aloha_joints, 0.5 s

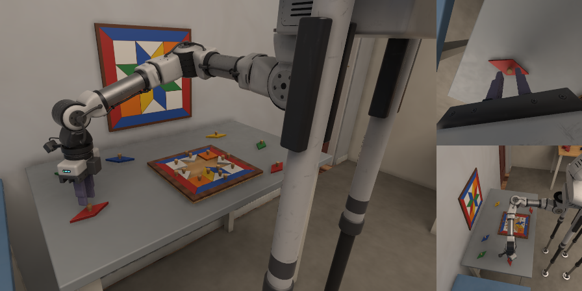R joints -1 95 -108 100 -88 71 52, 580 383 53, 1 0 -100, 74 -67 0, 26. Torso joints 647. Base. Camera -80 493 449, 70 -60 -38, -64 -77 3
[-0.016, 1.663, -1.884, 1.739, -1.537, 1.244, 0.903, 0.24, 0.647, 0.000, 0.000, 0.000]

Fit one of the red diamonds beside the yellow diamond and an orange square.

[-0.019, 1.628, -1.917, 1.728, -1.574, 1.208, 0.911, 0.24, 0.647, 0.000, 0.000, 0.000]
